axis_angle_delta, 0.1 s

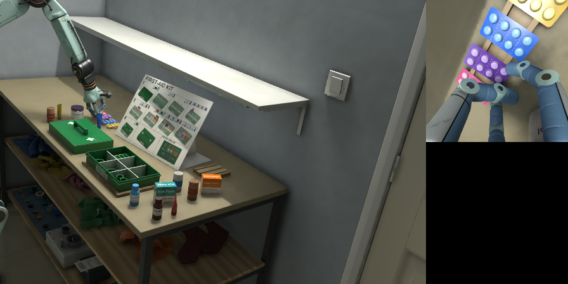R 534 -165 25, 36 -1 -93, -93 -1 -36, 27, tips 0 21 118, 20 10 147, -19 10 147. Base. Camera -393 -2008 779, 62 69 -38, 77 -62 14

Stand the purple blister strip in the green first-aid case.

position: 0.0 0.0 0.0; gripper: 1.2; thumb: 0.0 0.0 0.2; index: -0.7 -0.1 -0.2; middle: 0.6 -0.1 -0.2
